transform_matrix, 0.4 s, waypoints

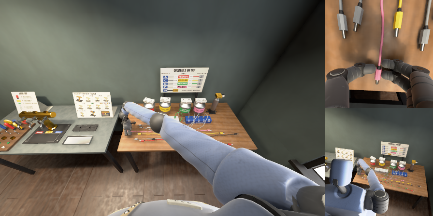R 803 282 2, 0 0 -100, -100 6 0, 12, tips 0 -19 158, 15 15 160, -15 16 160. Base. Camera 140 -7 971, 71 -6 -70, -8 -100 0
matrix: -0.061 -0.998 0.002 0.803 -0.998 0.061 -0.004 0.282 0.004 -0.002 -1.000 0.002; gripper: 0.012; thumb: 0.000 -0.019 0.158; index: 0.015 0.015 0.160; middle: -0.015 0.016 0.160
base: 0.000 0.000 0.000

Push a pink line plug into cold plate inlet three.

matrix: -0.062 -0.998 0.001 0.802 -0.998 0.062 -0.004 0.282 0.004 -0.001 -1.000 0.001; thumb: 0.000 -0.021 0.158; index: 0.015 0.008 0.160; middle: -0.015 0.017 0.160
